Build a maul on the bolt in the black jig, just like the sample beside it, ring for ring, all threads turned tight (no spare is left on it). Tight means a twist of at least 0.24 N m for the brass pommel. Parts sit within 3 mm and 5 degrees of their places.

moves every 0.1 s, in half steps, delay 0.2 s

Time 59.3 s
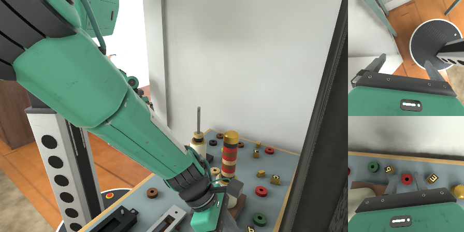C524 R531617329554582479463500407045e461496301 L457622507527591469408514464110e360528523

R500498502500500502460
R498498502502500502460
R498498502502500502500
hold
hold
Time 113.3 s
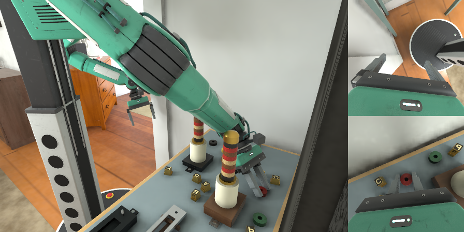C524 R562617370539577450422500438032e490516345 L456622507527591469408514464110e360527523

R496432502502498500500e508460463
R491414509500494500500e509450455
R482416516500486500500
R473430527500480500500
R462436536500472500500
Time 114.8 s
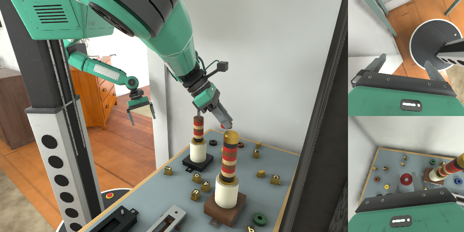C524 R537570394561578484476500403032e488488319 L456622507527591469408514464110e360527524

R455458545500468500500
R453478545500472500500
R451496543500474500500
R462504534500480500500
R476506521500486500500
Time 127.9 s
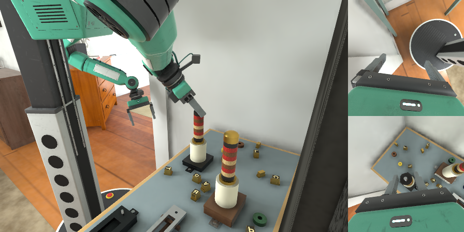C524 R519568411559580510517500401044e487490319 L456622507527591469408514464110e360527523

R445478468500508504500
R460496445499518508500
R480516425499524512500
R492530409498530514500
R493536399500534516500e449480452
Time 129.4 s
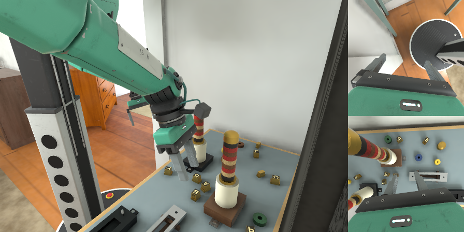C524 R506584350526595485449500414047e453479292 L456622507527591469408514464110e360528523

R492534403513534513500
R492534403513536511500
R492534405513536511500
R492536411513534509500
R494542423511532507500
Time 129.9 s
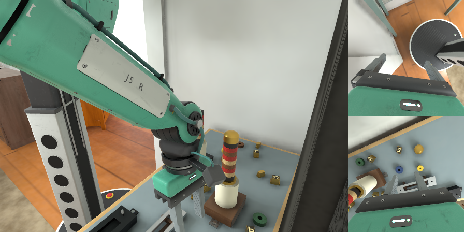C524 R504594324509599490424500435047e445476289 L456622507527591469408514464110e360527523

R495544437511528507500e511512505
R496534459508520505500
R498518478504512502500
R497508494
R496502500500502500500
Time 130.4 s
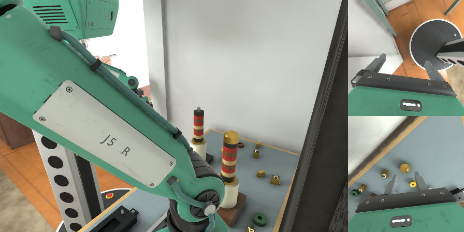C524 R504605305501600499410500456047e445479289 L456622507527591469408514464110e360528524

hold
R500498500
hold
hold
hold
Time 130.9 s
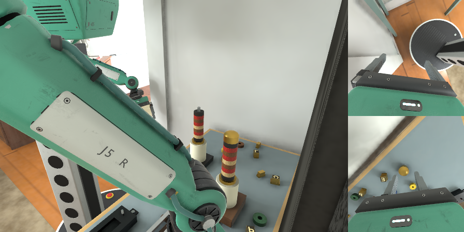C524 R503607303500600500408500460047e446480290 L456622507527591469408514464110e360528524

hold
hold
R498496504
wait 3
R502508504500494500500
R504520504500488500500
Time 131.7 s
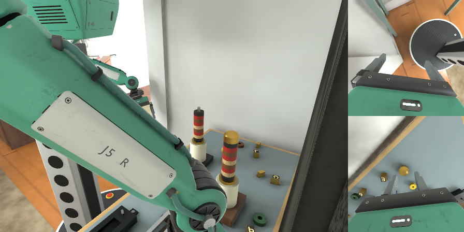C524 R503607303500600500408500460047e446480290 L456622507527591469408514464110e360528524

R506538505500482500500
R506548505500482500500
R504542504498488498500
R502528502496494498500
R498512500
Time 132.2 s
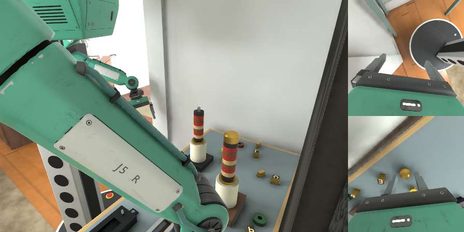C524 R505615304500600500413500450047e450485292 L456622507527591469408514464110e360528524

R498504502498500500460
R498498502500500500460
R500498504504500500460
hold
hold
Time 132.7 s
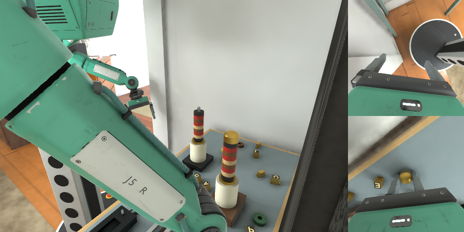C524 R505619304500600499415500448034e452488294 L456622507527591469408514464110e359528524

hold
hold
hold
R496482502500500500500
R492462501
R489436505500494500500e474456479
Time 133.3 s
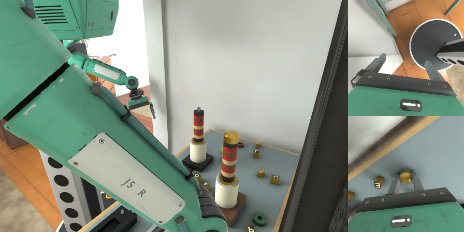C524 R505619304500600500415500448034e451488294 L456622507527591469408514464110e360528524

R488420515500488500500e472452479
R495424528500478500500
R500440540500468500500
R503450549500464502500
R505452551500462502500
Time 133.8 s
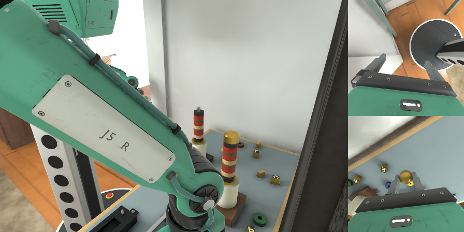C524 R503602308500600500422500438034e445478289 L456622507527591469408514464110e360527524

R502454553500462500500
R502456555500460500500
R502456557500460500500
R502456559500462500500
R501458561500462502500
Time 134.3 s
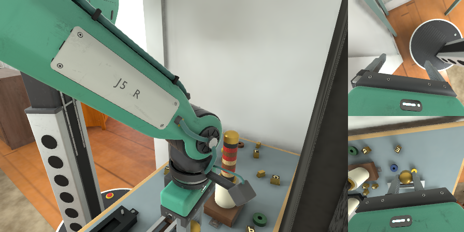C524 R504591321500600500448500414034e443473288 L456622507527591469408514464110e360527524

R501460563502462502500e520488504
R501462568502460502500e527490507
R500464574500462500500e531494509
R498468588500462502500
R499470599500462502500
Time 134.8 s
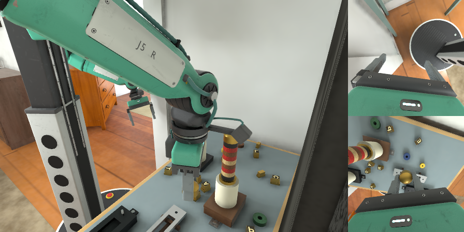C524 R505581338499600500482500402034e447471288 L457622507527591469408514464110e360528524

R505470603500460502500
R509466604502460500500
R511460604502460500500
R513456602500462500500e578490543
R515454604500462500500
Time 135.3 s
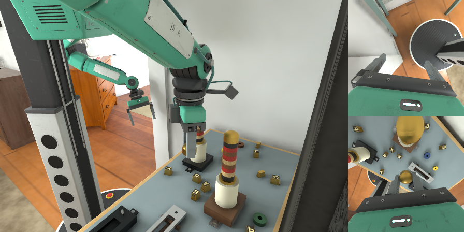C524 R506573363498600500518500402034e461472294 L457622507527591469408514464110e360528523

R517454602500462498500
R517456604500462498500
R517458602502462498500
R514472596502466500500
R511488586502470500500
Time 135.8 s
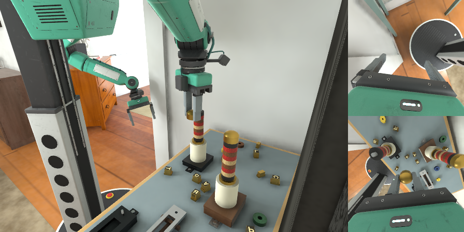C524 R510561390499600499551499414034e481470307 L457622507527591469408514464110e360527523

R505496561500478498500
R502498538500486498500
R500502516
R500504504
R498504500
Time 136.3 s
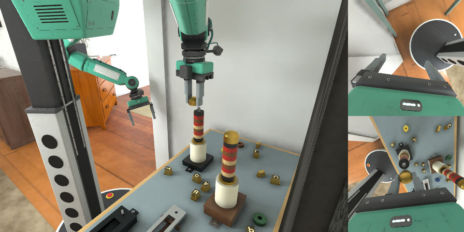C524 R513559406500600500568500426034e495470321 L457622507527591469408514464110e360527523

hold
hold
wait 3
R498498498
hold
hold
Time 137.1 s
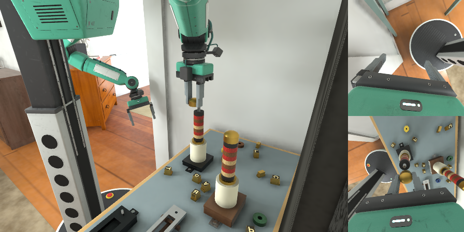C524 R513560407500600500568500427034e495471322 L456622507527591469408514464110e360527523

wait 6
R507500509
R516502518e516498520
R520504522e519496524
R516504518e514502520
R507506511
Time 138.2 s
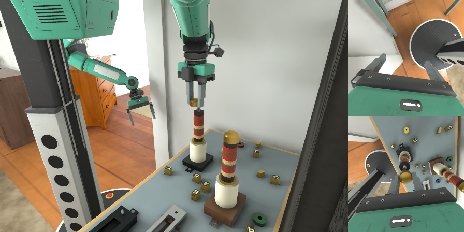C524 R514561408500600500568500427034e496471323 L456622507527591469408514464110e360527523

R500508502
R498508500
R498508500
hold
hold
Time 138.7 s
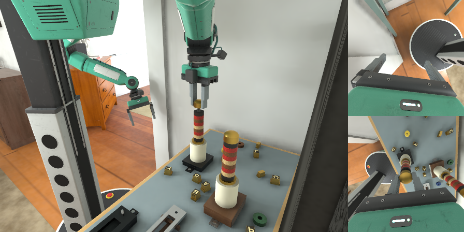C524 R517563410500600500568500427034e498472326 L456622507527591469408514464110e360527524

R498498500
hold
hold
R498504500
R498508500500506500500
R498506502500544500500
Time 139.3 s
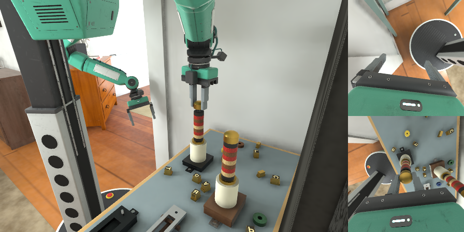C524 R517564410500600500568500427034e498473326 L456622507527591469408514464110e360527524

R498502500500584500500
R498500500500604498500
R498500500500608498500e489526493
R498500500500610498500
R498500500500610498500
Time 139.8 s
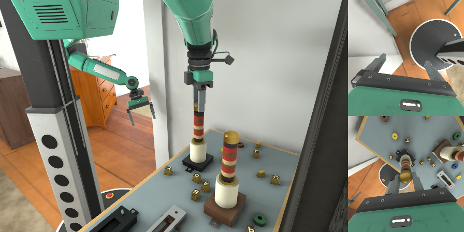C524 R517565410500600500524500403034e497478325 L456622507527591469408514464110e360527523

R498500500500610498500
R498500500500610500500e488526497
R498500498500608500500
R498500498500608498500
R496500500500610498500
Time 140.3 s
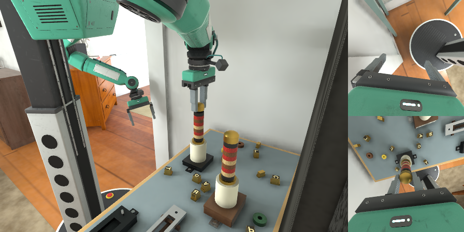C524 R517565411500600500424500435034e493485324 L456622507527591469408514464110e360527523

R498500500500610498500e488528499
R498500500500610500500
R498500500500608500500
R498500500500608498500
R498500500500608498500e486528502
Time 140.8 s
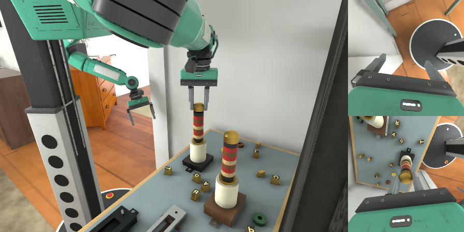C524 R517565410499600500404499528034e489493323 L457622507527591469408514464110e360528524

R498500500498610498500
R498500500498610498500
R498500500498610498500
R498502500498610498500e483532506
R498502500498608498500
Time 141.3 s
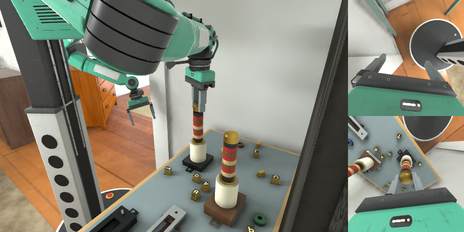C524 R517565410499600501462499593034e485501323 L456622507527591469408514464110e360527523

R498502500498608498500
R496502500498608498500e483534510
R496502500498610498500
R496502500498610500500
R496502500500610500500e478538514
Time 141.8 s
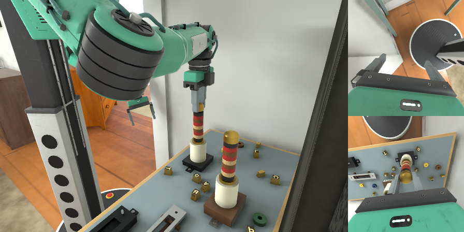C524 R517565410500600501565499576034e480510325 L456622507527591469408514464110e360527523

R496502500500608498500
R496502500498602498500
R498502502498564500500
R498502502500524500500
hold
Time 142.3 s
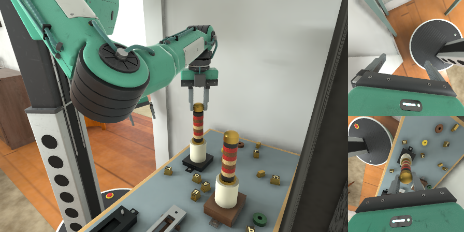C524 R517565410500600500600500492034e474520328 L456622507527591469408514464110e360527523

hold
R498502502500454500511e515478492
R498502502500408500500
R498500500500386500500
R498498502500384502500
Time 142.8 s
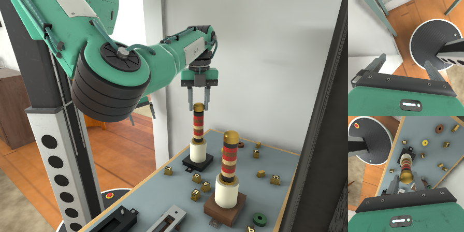C524 R517566410500600500600500508045e474520328 L456622507527591469408514464110e360527523

R498496502500386502500e526458487
R500496500500388502500
R500498500500388502500
R498498502500386502500
R498498502500386502500e523460492
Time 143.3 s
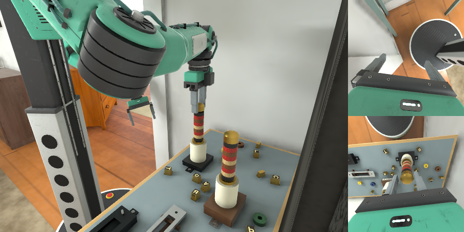C524 R517566410500600500552500585045e480509325 L456622507527591469408514464110e360527523

R498496500500388502500
R498498500500386502500
R498498502500388502500
R498498502500388502500e518464498
R498498502500388502500
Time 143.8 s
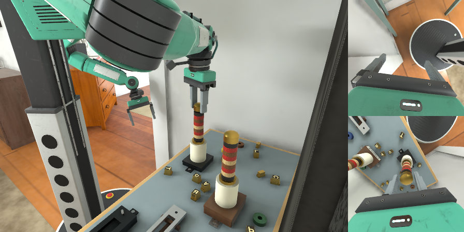C524 R517566410500600500444500583045e486500323 L457622507527591469408514464110e360528523

R500498500500386500500
R498498500500386500500
R498496500500386502500
R498498502500388502500e518466504
R500498502500388500500
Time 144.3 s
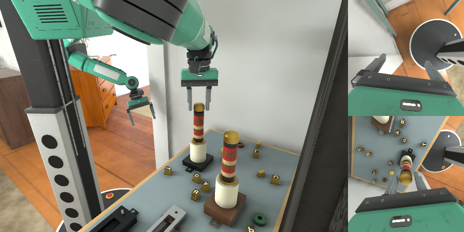C524 R517566410500600500400500494045e490492323 L456622507527591469408514464110e360527523

R500498500500388500500
R498498500500386502500
R496498500500386502500e515468506
R498496500500388500500
R498496502500386500500
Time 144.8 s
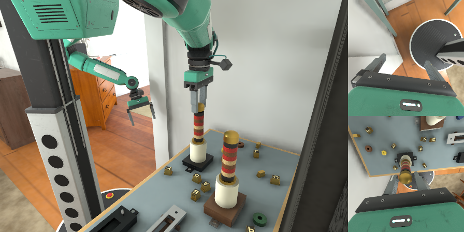C524 R517566410500600500454500411045e494484324 L456622507527591469408514464110e360527523

R498498502500386500500
R498498502500386500500e515468512
R500498500500388500500
R498498500498402500460
R498498500500480500460
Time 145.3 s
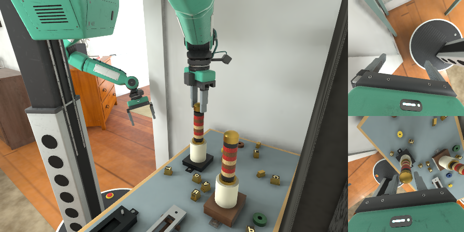C524 R517565411500600500553500415045e498476326 L456622507527591469408514464110e360527524

R498498500500562500460
R498498500500604500490
R498498500500612498490e489528493
R498498500500614498490
R498498500500614498500
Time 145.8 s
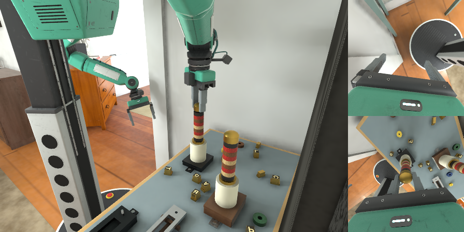C524 R517566410500600500533500405034e497476326 L457622507527591469408514464110e360527524

R498498500500614498500e489524495
R498498500500614498500
R498498500500614500500
R498498500500612500500
R498498498500612500500
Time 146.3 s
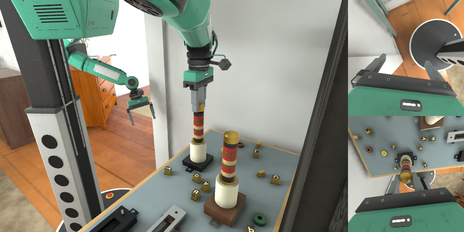C524 R517566411500600500443500418034e494483324 L456622507527591469408514464110e360527523

R498500500500614498500e488526499
R498500500498614498500
R498500500500612500500
R498500500500614498500
R498500500500614498500e486530500
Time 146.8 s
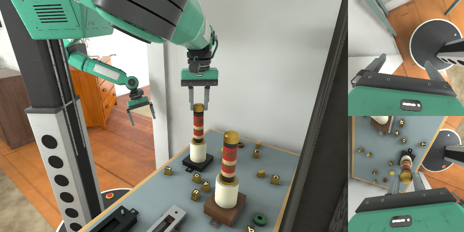C524 R517566410500600500401500517034e490491323 L456622507527591469408514464110e360527523

R498500500500614498500
R498500500500614498500
R498500500500612498500
R498500500498614498500e483532504
R498500500498614498500
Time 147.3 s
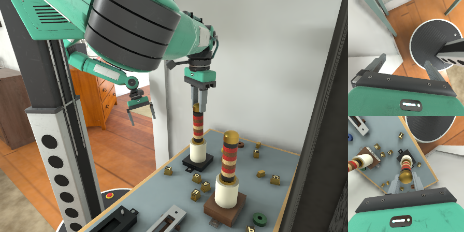C524 R517566410499600501464499593034e486500323 L457622507527591469408514464110e360528524

R498500500498614498500
R496500500498614498500
R496500500498612498500e481534510
R496500500498612500500
R498500500498612500500
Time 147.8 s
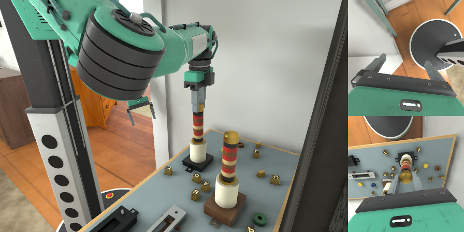C524 R517566411500600501563499578034e480510324 L456622507527591469408514464110e360527524

R496500500498612500500e478536514
R496502500498606498500
R496502500498568500500
R498500500500526500500
hold
